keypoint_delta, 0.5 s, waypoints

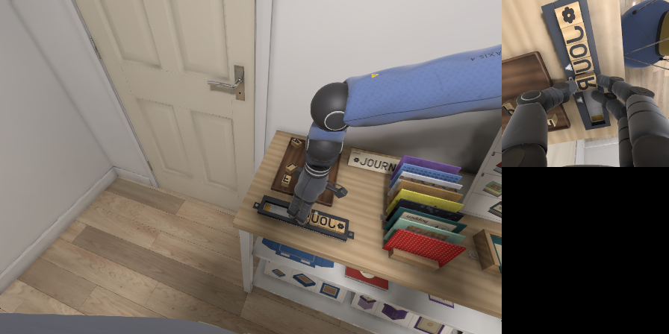R 159 611 391, 0 100 0, -62 0 -78, 27, tips 0 -25 176, 15 27 178, -15 21 177. Base. Camera 664, 0 73 68, 100 0 0

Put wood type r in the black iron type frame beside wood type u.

R504509498490500489509500513t500504499i500494498m500500500 B500500500
